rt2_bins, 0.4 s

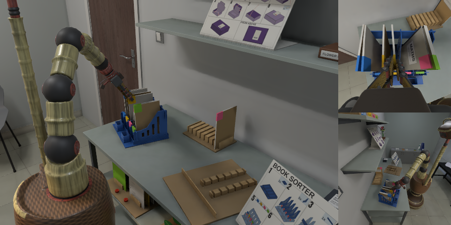R 488 505 219, 54 -8 -84, -5 -100 6, 6. Base. Camera -27 -1064 917, 40 81 -44, 90 -44 -1

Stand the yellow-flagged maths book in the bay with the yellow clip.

0 128 128 129 128 128 128 215 128 128 128
